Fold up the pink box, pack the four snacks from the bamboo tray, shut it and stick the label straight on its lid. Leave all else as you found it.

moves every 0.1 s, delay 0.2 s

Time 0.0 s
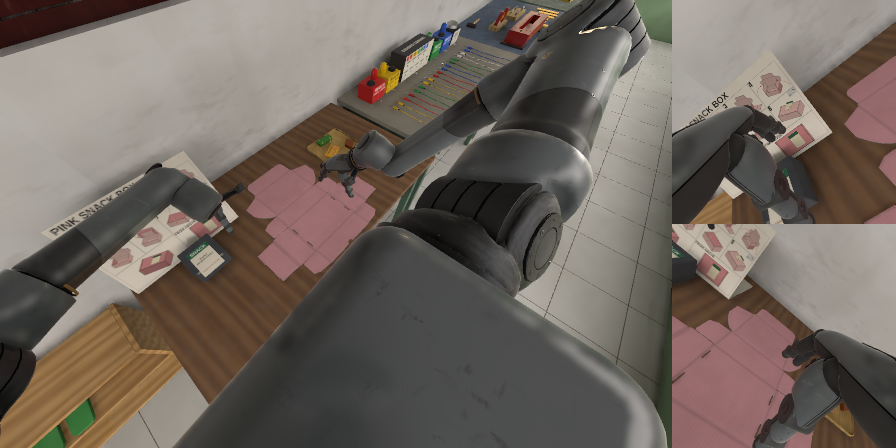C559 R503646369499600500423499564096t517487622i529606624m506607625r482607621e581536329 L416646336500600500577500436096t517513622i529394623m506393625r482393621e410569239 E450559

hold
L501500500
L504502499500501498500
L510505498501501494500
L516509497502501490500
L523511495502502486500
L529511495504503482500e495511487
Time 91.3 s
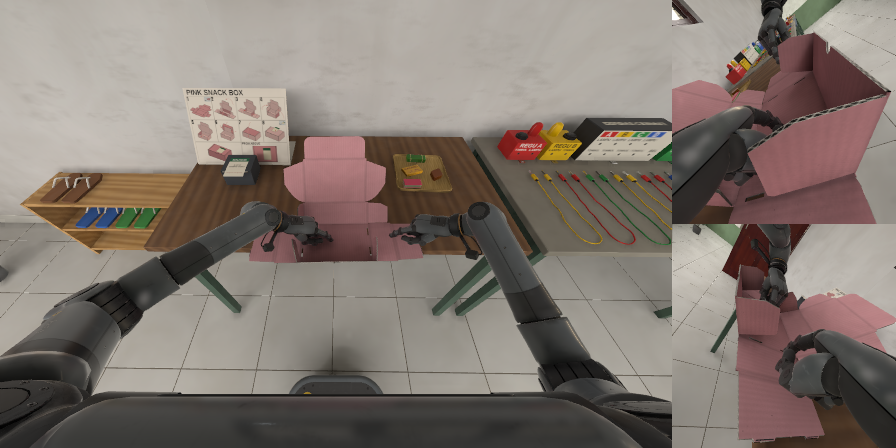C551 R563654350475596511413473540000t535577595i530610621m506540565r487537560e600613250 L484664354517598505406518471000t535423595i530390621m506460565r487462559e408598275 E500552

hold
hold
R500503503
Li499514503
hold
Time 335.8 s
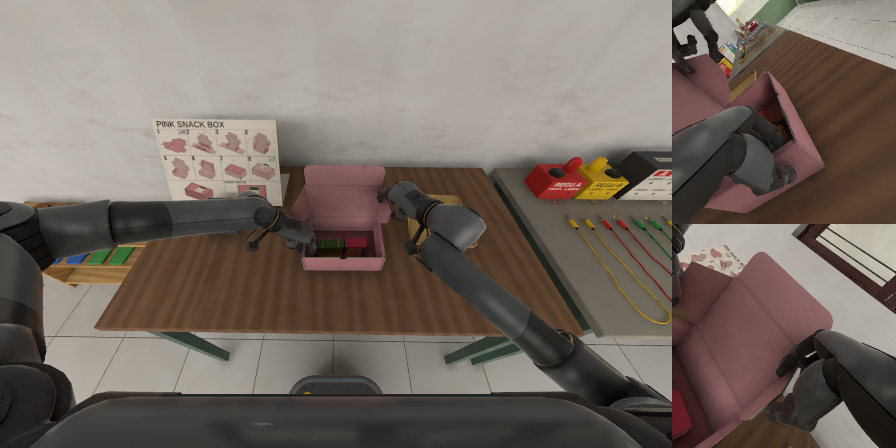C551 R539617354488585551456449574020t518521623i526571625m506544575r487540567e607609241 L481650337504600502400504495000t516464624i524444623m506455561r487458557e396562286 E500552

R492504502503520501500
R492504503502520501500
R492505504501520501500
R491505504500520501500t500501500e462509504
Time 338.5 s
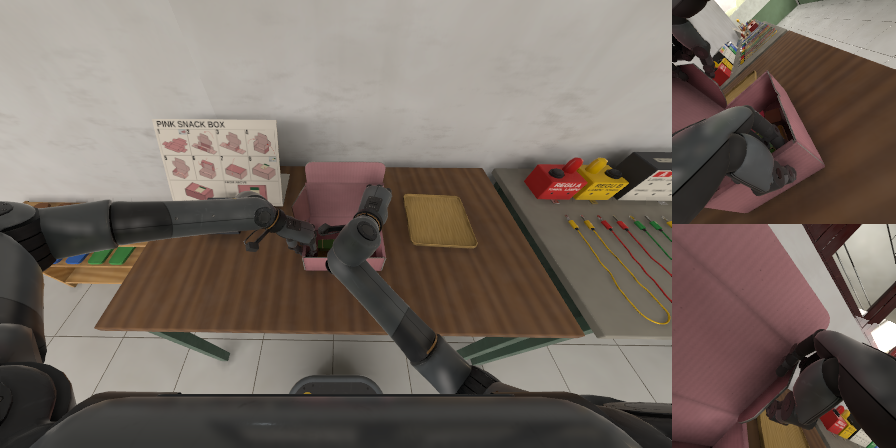C552 R531618355527581552523442578020t517521624i526571625m506544575r487540567e566625247 L481651337504600502400504495000t516464624i524444623m506454561r487458557e397562286 E500552

R508502501499480498500
R508501501499481498500 L500515498
R508501501498481498500
R508501502498480498500e541483499
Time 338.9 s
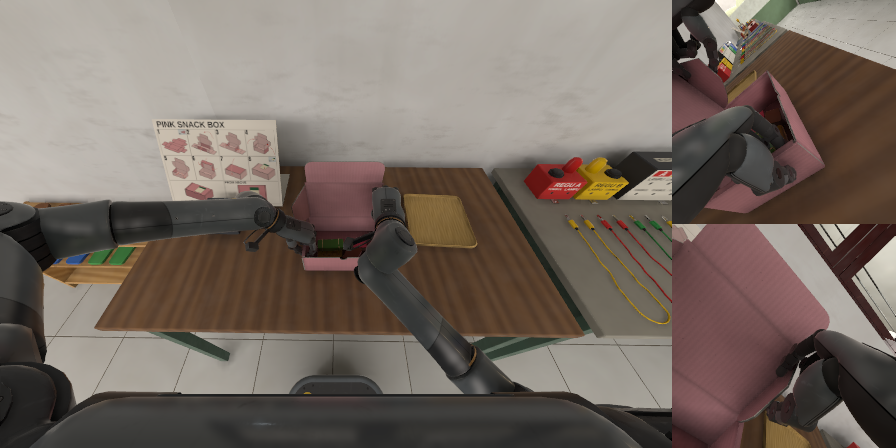C551 R534618354512581558495442582020t517522623i526571625m506544575r487540567e583623240 L481651337504600502400504495000t516464624i524444623m506455561r487458557e397562286 E500552

R507501503497480498500e543479503
R507501504497481498500e542475507
R507501504496481497500e541470509
R507501505496481497500e540464512
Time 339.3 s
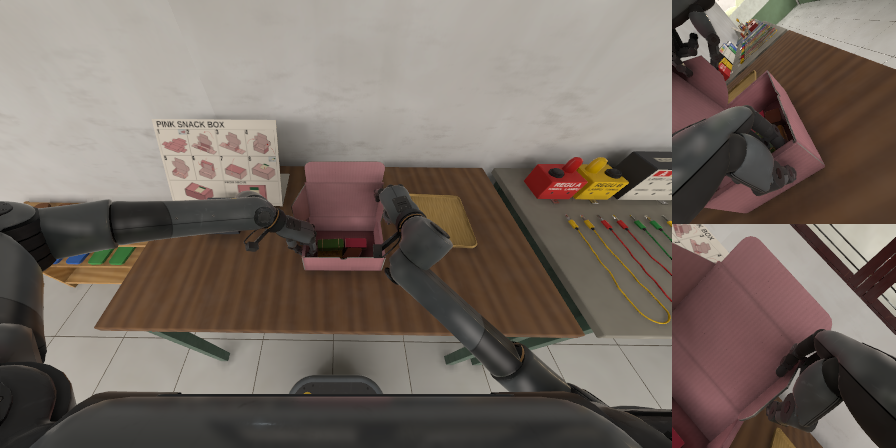C551 R537617354499582557472445579020t517521623i526571625m506544575r487540567e596617240 L481650337504600502400504495000t516464624i524444623m506455561r487458557e396562286 E500552

R507502505496481497500e539459514
R506502505497481497500e536454517
R506501505497481496500t499500500e533449519
R506501506496481496500
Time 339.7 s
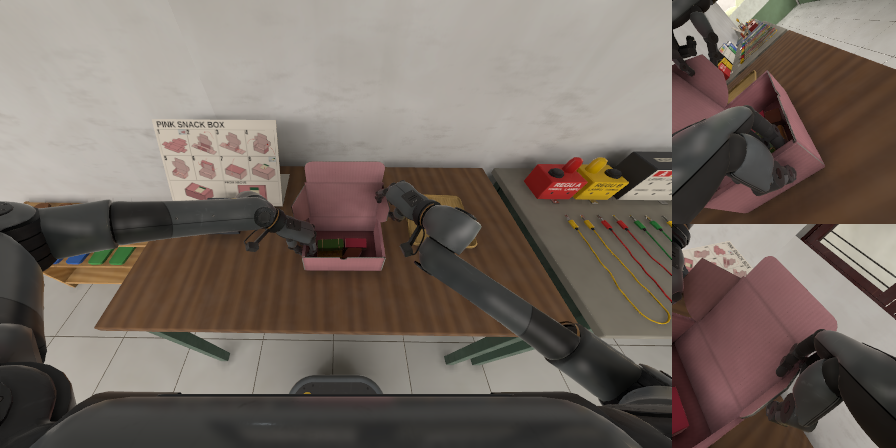C551 R539617355487585551445451568020t517521623i526571625m506544575r487540567e617597247 L481651337504600502400504495000t516464624i524444623m506455561r487458557e396562286 E500552

R505502506496481496500
R506500506497483496500
R506497504498486497500
R506495503498487498500e503444519
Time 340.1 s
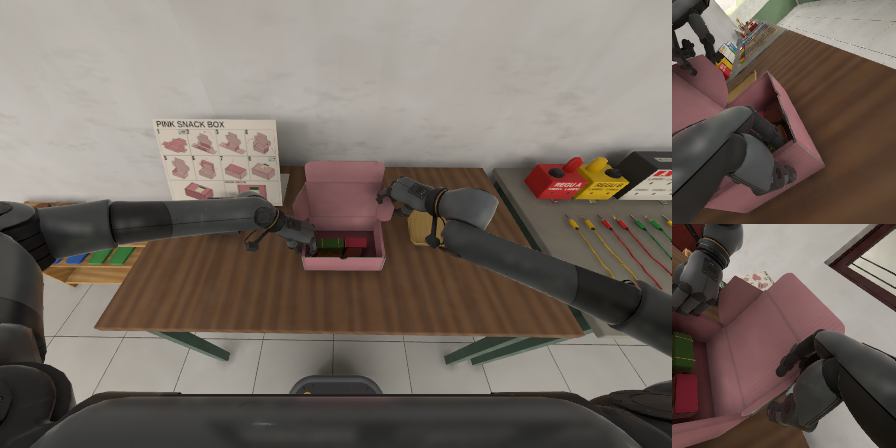C551 R541617356480588543426458552020t516521623i526571625m506544575r487540567e627572257 L481650337504600502400504495000t516464624i524444623m506455561r487458557e396562286 E500552

R506489500498490498500
R508475495498494498500
R505470491496499498500
R499474492493506499500
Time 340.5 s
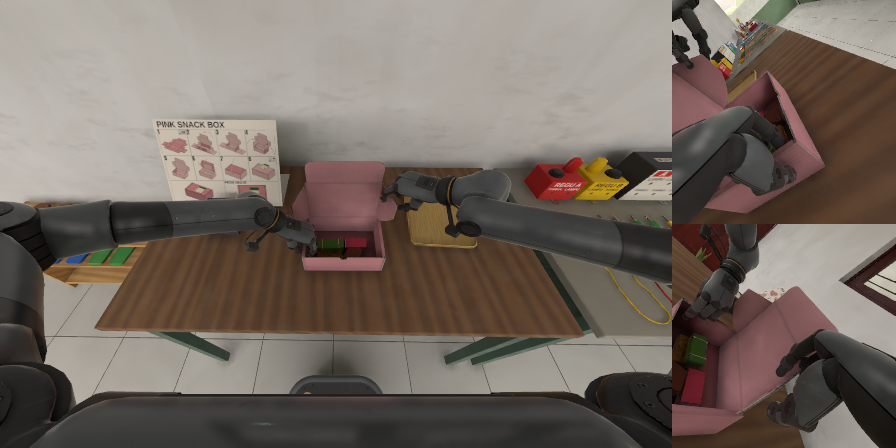C552 R543613355477589539418461541020t516521623i526571625m506544575r487540567e628555261 L481651337504600502400504495000t516464624i524444623m506455561r487458557e397562286 E500552

R494482495490511499500
R492484499490515499500
R491485501490517499500
R491485500490517500500 L500516498
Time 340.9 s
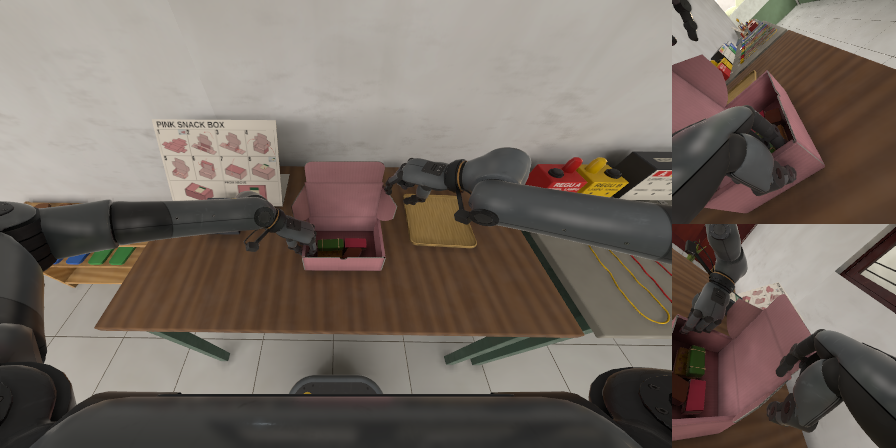C551 R543602351483593532422467553020t516521623i526571625m506544575r487540567e628546259 L481651337504600502400504495000t516464624i524444623m506455561r487458557e397563286 E500552

R492485500490517500500
R492486500490517499500
R492486500490517499500
R492486500490517499500
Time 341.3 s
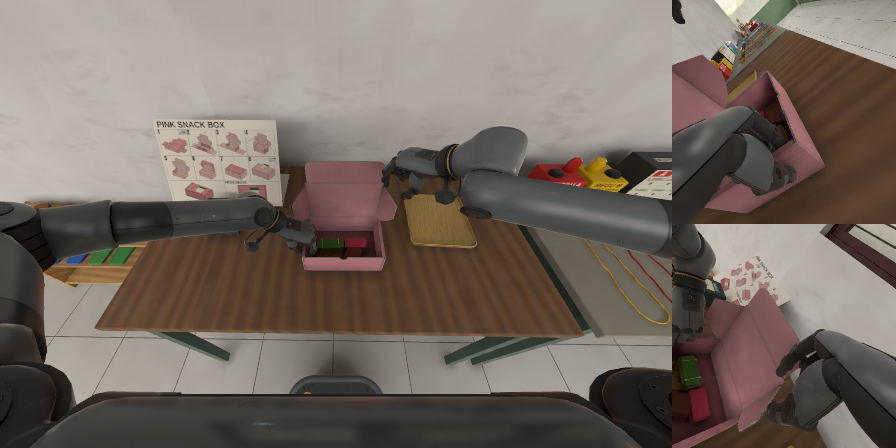C551 R540595349490597522438477575020t516521623i526571625m506544575r487540567e628547261 L481651337504600502400504495000t516464624i524444623m506454561r487458557e397563286 E500552

R493487500491516499500
R496492501494510499500
hold
hold
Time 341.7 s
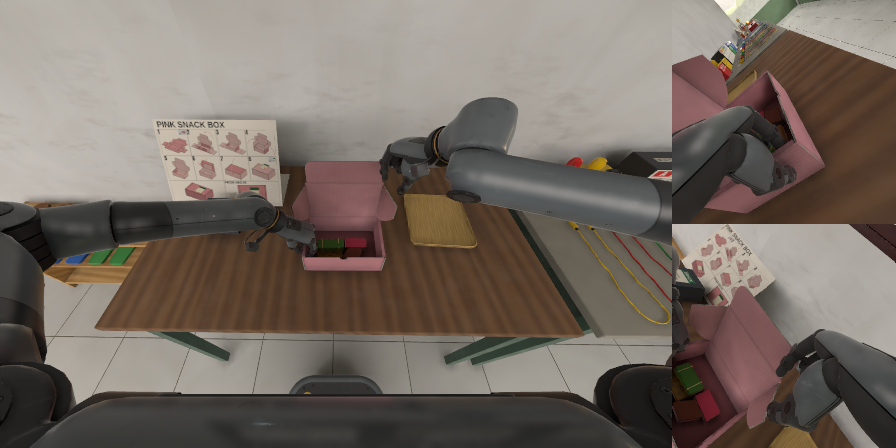C551 R536588348495599511458488590020t516521623i526571625m506544575r487540567e625548268 L481651337504600502400504495000t516464624i524444623m506454561r487458557e397563286 E500552

hold
R492497509500505500500
R483492515499510500500
R477489520499514500500
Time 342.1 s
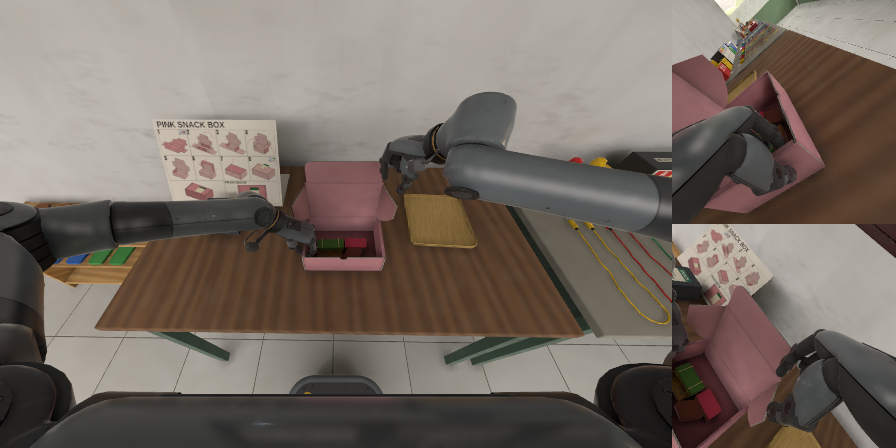C551 R535587348496599510461489592020t516521623i526571625m506544575r487540567e623549272 L481651337503600502400504495000t516464624i524444623m506454561r487458557e396563286 E500552

R474487522499516500500e473503539
R473486521499517500500
R473486521499517499500
R475496520499515499500
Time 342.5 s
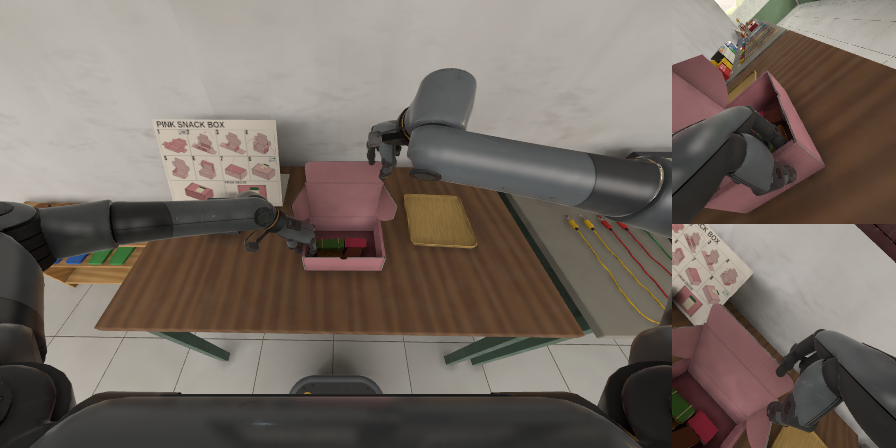C551 R526582355497600509480491598020t516521623i526571625m506544575r487540567e616551283 L481651337504600502400504495000t516464624i524444623m506454561r487458557e397562286 E500552

R480509518500512500500
R490520513500507500500
R498527508
R501528505
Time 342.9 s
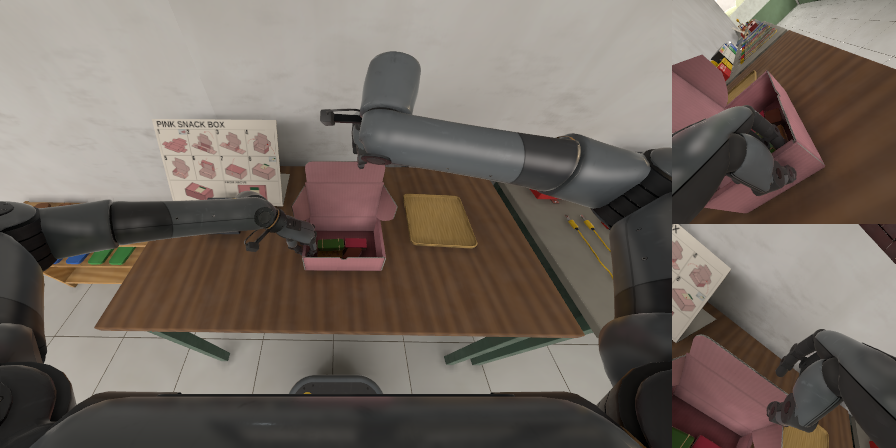C551 R516583361500600508501492600020t516521623i526571625m506544575r487540567e601552297 L481651337504600502400504495000t516464624i524444623m506454561r487458557e397562286 E500552

R501523505
R500515504
hold
hold
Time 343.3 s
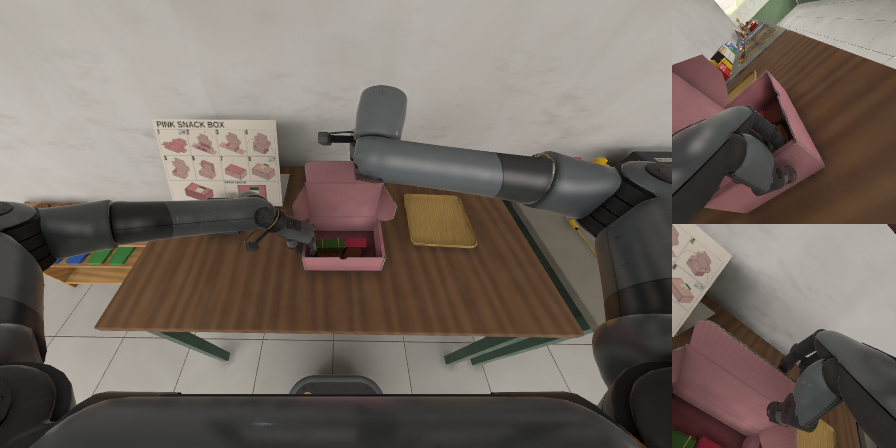C551 R516592362500600508501492600020t516521623i526571625m506544575r487540567e600557297 L481651337504600502400504495000t516464624i524444623m506454561r487458557e396562286 E500552

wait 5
Rt500504500i499495500
hold
Rt500504500i499495500
Rt500503500i499495500
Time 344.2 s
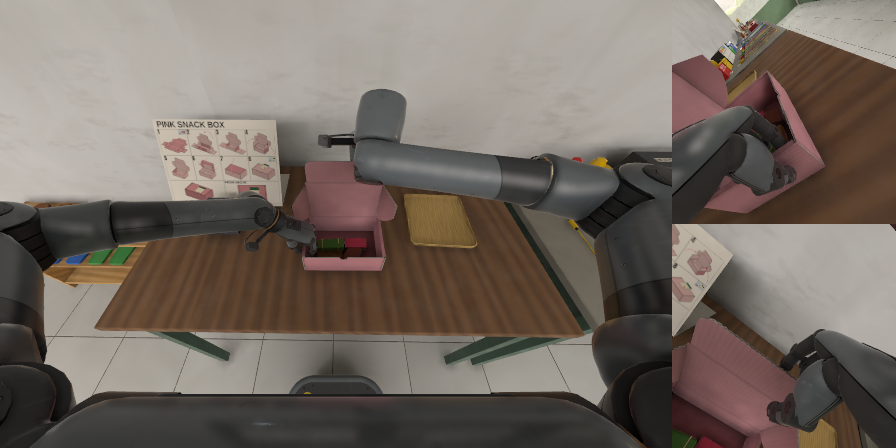C551 R516592362500600508501492600017t516523623i525569625m506544575r487540567e600557297 L481651337504600502400504495000t516464624i524444623m506454561r487458557e397563286 E500552

Rt500503500i499494500
Rt500503500i499494500
Rt500504500i499494499
Ri499494499
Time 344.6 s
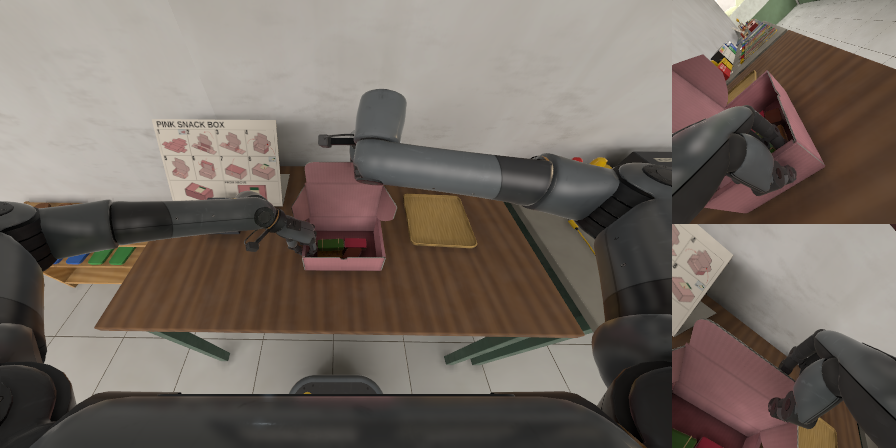C551 R516592362500600508501492600010t517527623i525562625m506544575r487540567e600557297 L481651337504600502400504495000t516464624i524444623m506454561r487458557e397563286 E500552

Rt500504500i499494500
Rt500504500
Rt500504500i500500499
Rt500504500i500501499
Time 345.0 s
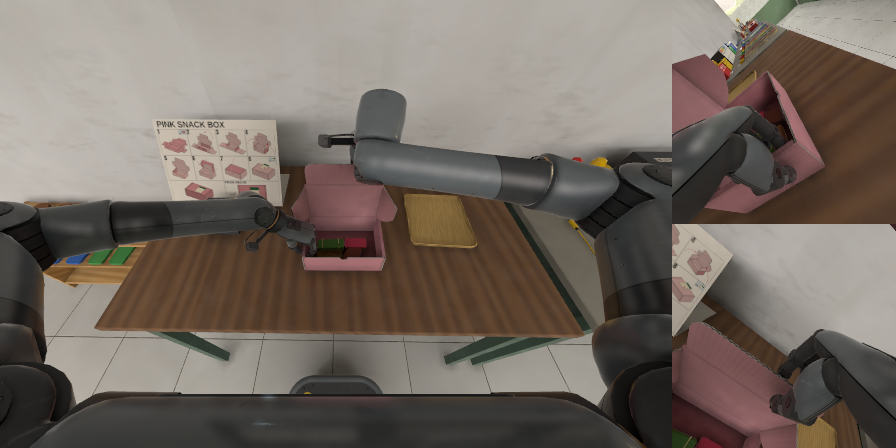C551 R516592362500600508501492600003t517531623i524557625m506544575r487540567e600557297 L481651337504600502400504495000t516464624i524444623m506454561r487458557e397563286 E500552

Rt500504500i500502500
Rt500504500
Rt500504500i500501500
Rt500504500
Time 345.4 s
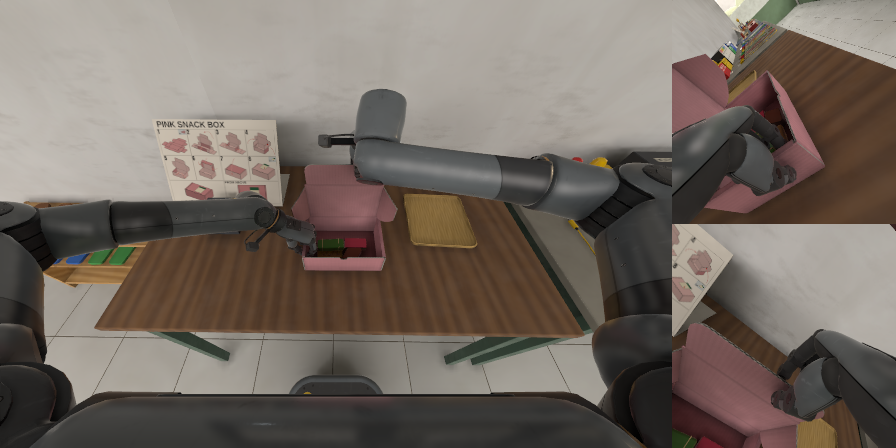C551 R516592362500600508501492600000t517536623i524557625m506544575r487540567e600557297 L481651337504600502400504495000t516464624i524444623m506454561r487458557e397563286 E500552

Rt500504500
Rt501502499i500496499r500500499
Rt501508496i499489496m500500497r500500497
Rt502514494i499483493
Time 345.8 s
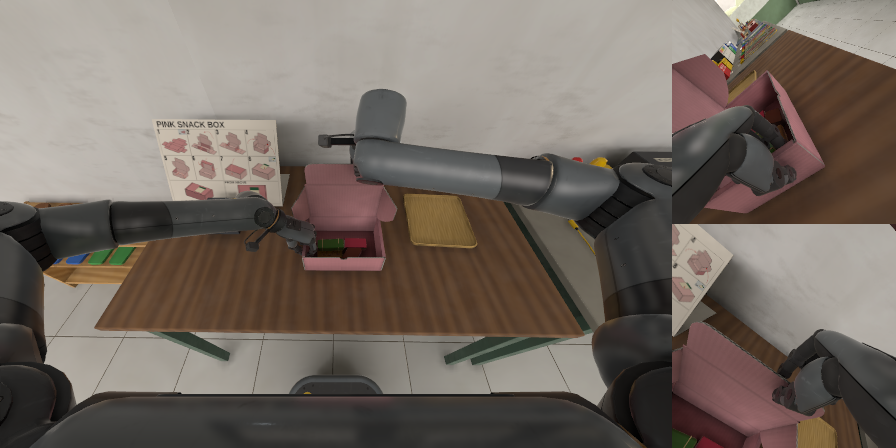C551 R516592362500600508501492600000t517540624i524558625m506544575r487540567e600557297 L481651337504600502400504495000t516464624i524444623m506454561r487458557e397563286 E500552

Rt502516494i499484493m500500497r500500497
Rm500500497r500500497
R501501503m500500497r500500497
Rm500500497r500500497
Rm500500497r500500497
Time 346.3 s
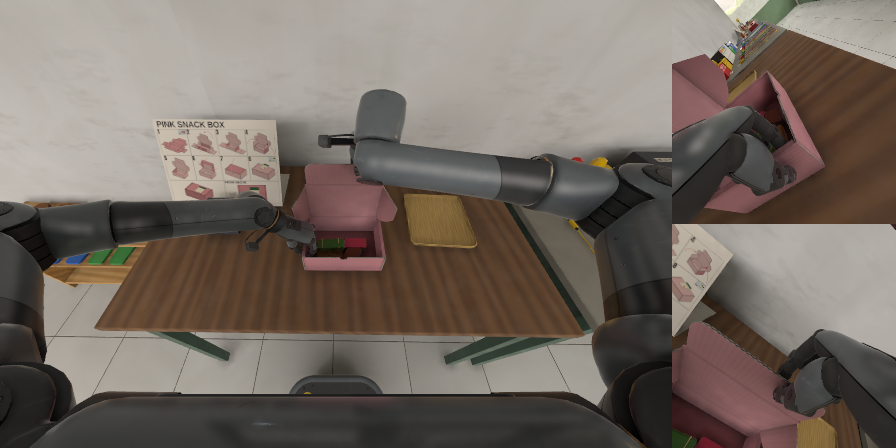C551 R516592362500600508501492600000t517541623i524555624m506544571r487540563e600557297 L481651337504600502400504495000t516464624i524444623m506454561r487458557e397562286 E500552

R500502506504500500500
R500503510511500500500m500500497r500501498
R500505509517499500500e506505495
R501507505519499500500e506508494
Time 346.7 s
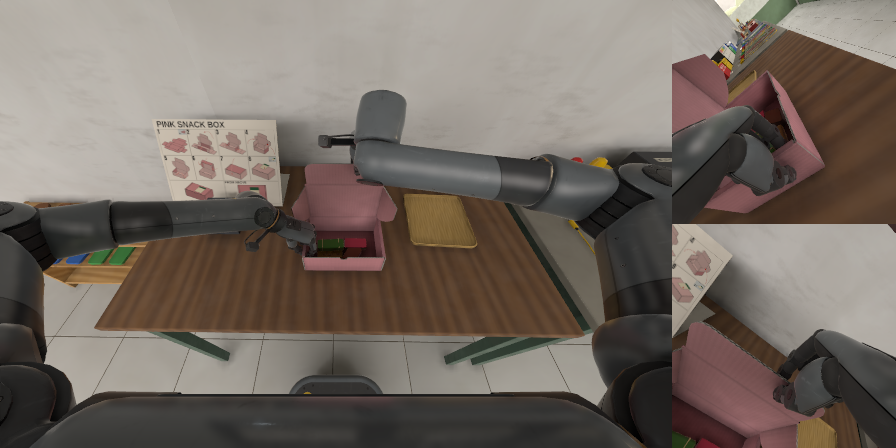C551 R516592363500599513501487599000t517542623i524555624m506544567r487540559e601558297 L481651337504600502400504495000t516464624i524444623m506454561r487458557e397562286 E500552

R501508500519500500500t502514494m500501498r500501499
R500509497519500500500
R500511497519500499500
R500512497518500499500t502512495i499483492r500501499
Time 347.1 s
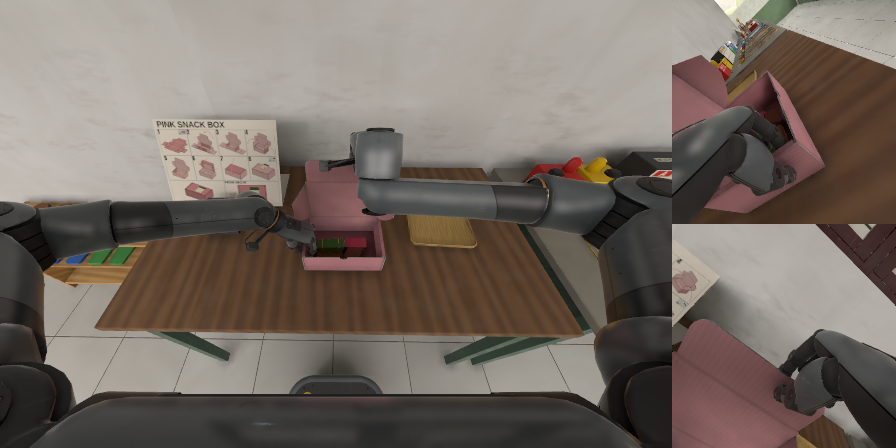C551 R516592365500592540501460592000t517543622i524557625m506545564r487542558e604562294 L481651337504600502400504495000t516464624i524444623m506454561r487458557e397563286 E500552

R500514498518500500500
R500515500518499500500e501515495
R501518503518499499500t502510496e499515496
R501520505518500499500e496516498
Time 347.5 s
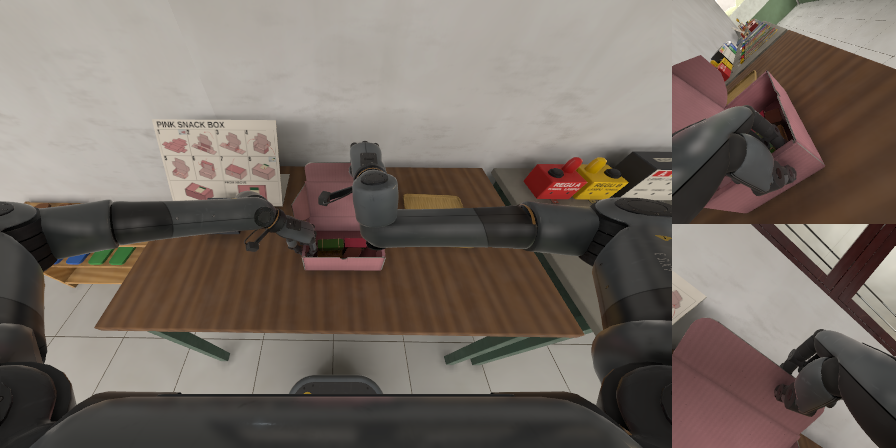C551 R516593363500576565502435576000t516544621i524558624m506545564r486543557e604569292 L481651338504600502400504495000t516464624i524444623m506454561r487458557e397563286 E500552

R501523507518500499500e493517499
R501526508519500499500t502508497e491518500
R500529509518500499500
R500530509517499499500
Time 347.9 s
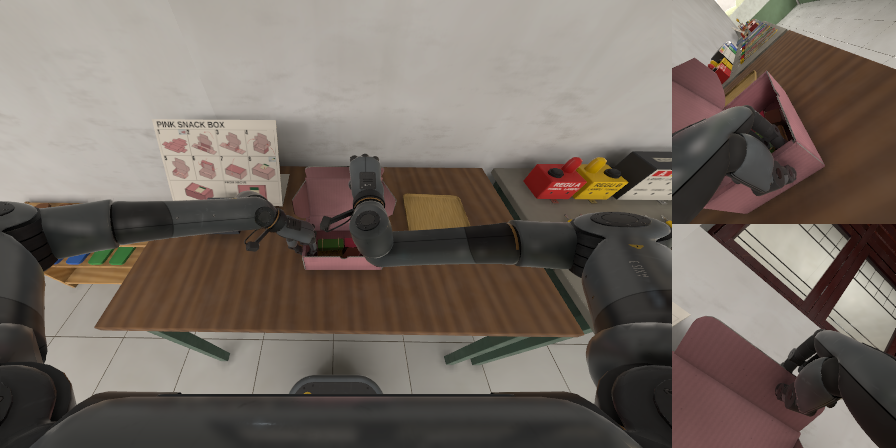C551 R516596364501558582502418558000t517546621i525559625m506545564r486543556e603573292 L481651338504600502400504495000t516464624i524444623m506454561r487458557e397563287 E500552

R500525507513499499500
R500515505506500499500
R500508504501500499500
Ri499481492
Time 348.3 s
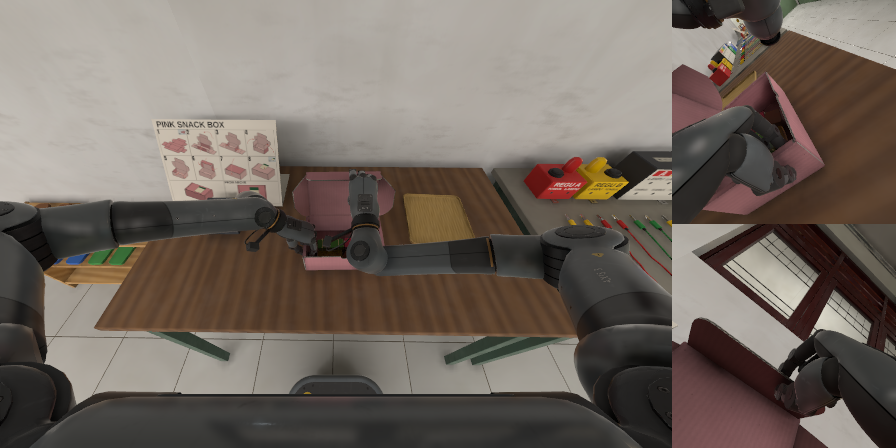C551 R516604365500535594501406535000t517544621i524558624m506545564r486543556e598581292 L481651337504600502400504495000t516464624i524444623m506454561r487458557e396563286 E500552

hold
L498517498
R500502501496500500500t501506498i499491497
R500496495491500500500t500501500i500501500
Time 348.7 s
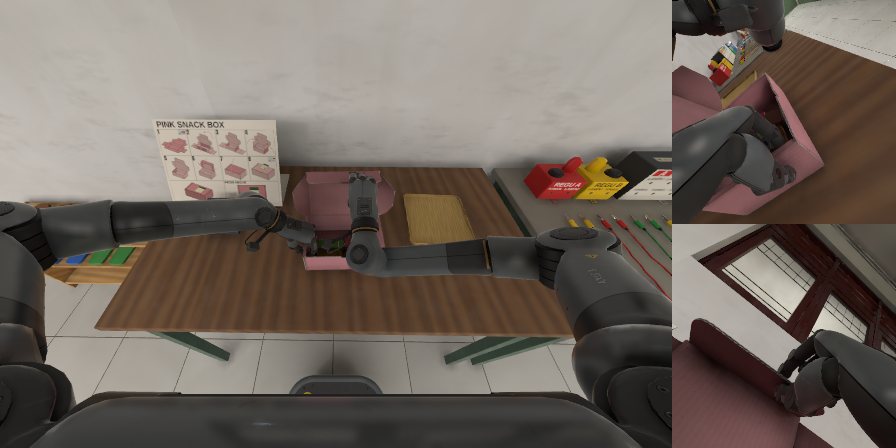C551 R516605365500533594501406533000t517543622i524557624m506545563r486543556e597582292 L481651337504600502400504495000t516464624i524443623m506454561r487458557e396563286 E500552

R500491490487500500500t500499500i500501500
R500489487485500500500t500499500i500501500e512487497
R500488484486500499500t500497500i500501500
R500487482488500499500t500497500i500502500
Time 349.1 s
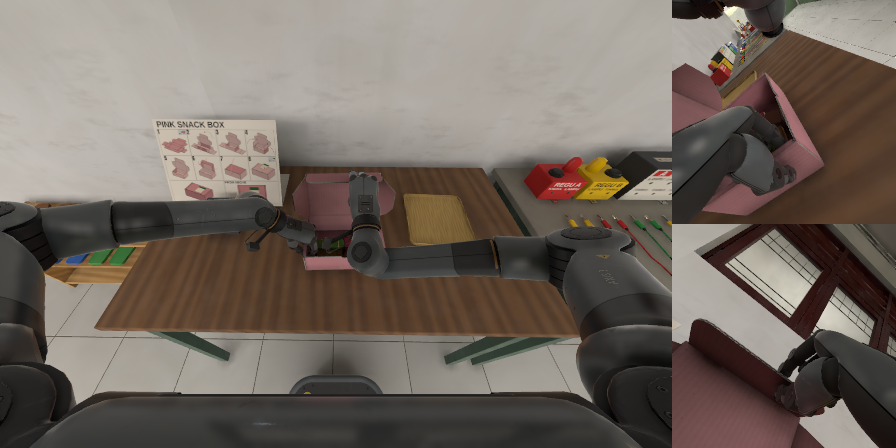C551 R516602362500542591501409542000t516542622i525560625m506545563r486543556e600580290 L481651337504600502400504495000t516464624i524443623m506454561r487458557e396563286 E500552

R501486480488500500500t500488501i501508500m500499504r500499504
R503485478487499500500t500482501i501513500m500500506r500499505
R510488480487496499500t500482501i501513500m500500506r500499505
R519493486488491498500i501508500m500500506r500499505e533468476
